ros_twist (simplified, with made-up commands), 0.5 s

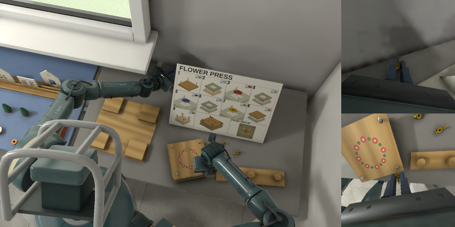R 399 -169 83, -1 0 -100, 66 -75 0, 12. L 711 201 35, 88 -8 -47, -15 -98 -10, 12. Base. Camera 24 -275 1358, 35 25 -90, 59 -81 0

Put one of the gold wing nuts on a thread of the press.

right_twist: {linear: {x: 0.000, y: 0.000, z: 0.000}, angular: {x: 0.00, y: 0.00, z: 0.00}}
right_gripper: {position: 0.009}
left_twist: {linear: {x: -0.089, y: 0.001, z: 0.040}, angular: {x: 0.39, y: -0.03, z: -0.03}}
left_gripper: {position: 0.009}
cmd_vel: {linear: {x: 0.000, y: 0.000}, angular: {z: 0.000}}
